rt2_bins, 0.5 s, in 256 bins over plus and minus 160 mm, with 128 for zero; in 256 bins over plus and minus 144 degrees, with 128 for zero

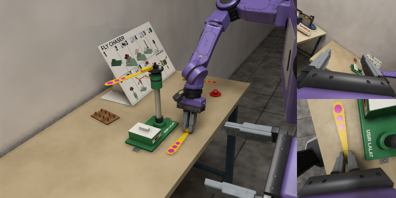R 428 -52 20, 7 24 -97, 97 -25 0, 14. L 251 484 349, 97 -22 -7, -17 -89 43, 94. Base. Camera 220 872 670, 32 -82 -48, -94 -32 -8

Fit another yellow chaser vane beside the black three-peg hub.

0 103 143 206 127 130 105 255 128 128 128 128 128 128 0 128 128 128
